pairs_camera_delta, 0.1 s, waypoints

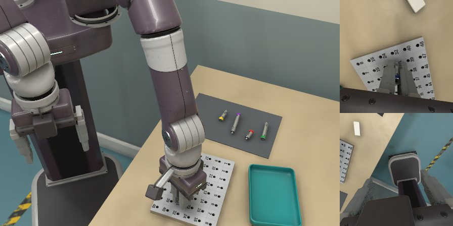R -216 68 672, 1 72 70, -96 21 -20, 94. L 27 194 787, 1 72 70, -65 -52 55, 12. Camera 722, -1 -72 -70

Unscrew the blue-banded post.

R: position x=+0 y=+0 z=+0 rotation rx=+0.0 ry=+0.1 rz=-0.1 | L: position x=+0 y=-1 z=+0 rotation rx=-0.4 ry=-29.0 rz=-28.0 grip=-12
